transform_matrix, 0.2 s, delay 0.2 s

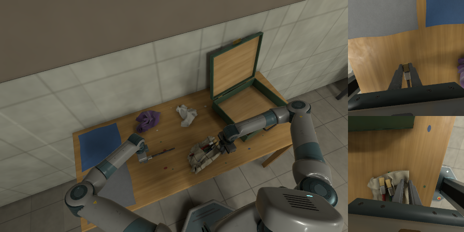R 465 -186 24, 0 0 -100, -100 0 0, 15. L 589 300 58, 0 0 -100, 100 0 0, 21. Base. Camera 139 231 1168, 52 -16 -84, -36 -93 -4
right matrix: -0.002 -1.000 -0.003 0.465 -1.000 0.002 0.001 -0.186 -0.001 0.003 -1.000 0.024; gripper: 0.015
left matrix: -0.004 1.000 -0.003 0.589 1.000 0.004 -0.003 0.300 -0.003 -0.003 -1.000 0.058; gripper: 0.021
base: 0.000 0.000 0.000

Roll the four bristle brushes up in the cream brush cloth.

right matrix: -0.002 -1.000 0.004 0.465 -1.000 0.002 0.002 -0.187 -0.002 -0.004 -1.000 0.036; gripper: 0.026
left matrix: -0.003 1.000 -0.001 0.598 1.000 0.003 -0.001 0.332 -0.001 -0.001 -1.000 0.028; gripper: 0.015
